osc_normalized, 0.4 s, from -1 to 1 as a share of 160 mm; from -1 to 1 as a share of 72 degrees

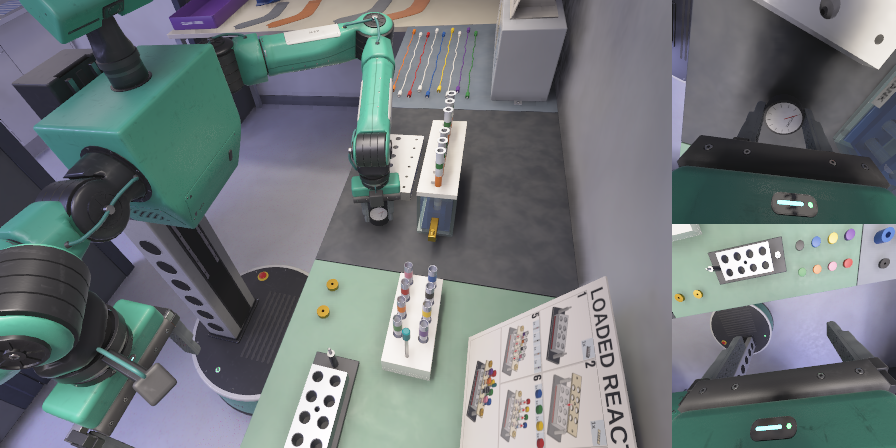R 381 -480 321, 0 0 -100, 0 -100 0, 110. L 492 93 30, 0 0 -100, 97 25 0, 48. Base. Camera 680 -546 748, -30 61 -74, 95 28 -15

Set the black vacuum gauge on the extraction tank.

[0.000, 0.000, 0.000, 0.000, 0.000, 0.000, -1.00, 0.018, -0.011, 0.419, 0.000, 0.001, 0.042, 0.30, 0.000, 0.000, 0.000]
